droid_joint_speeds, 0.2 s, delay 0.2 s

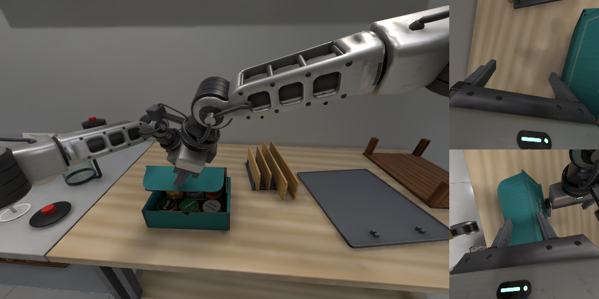R joints 124 12 -113 99 -78 45 -3, 460 80 177, 35 40 -85, 94 -10 34, 51. L joints 89 25 -93 64 -81 51 -66, 644 65 84, 38 -46 -80, -88 8 -47, 110. Torso joints 318. Base. Camera 130 -5 417, 87 -5 -49, -5 -100 0

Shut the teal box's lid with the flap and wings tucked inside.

[-0.09, -0.03, -0.09, 0.00, -0.13, -0.10, 0.07, 0.54, 0.00, 0.00, 0.00, 0.00, 0.00, 0.00, 0.00, 0.00, 0.000, 0.000, 0.000, 0.00]
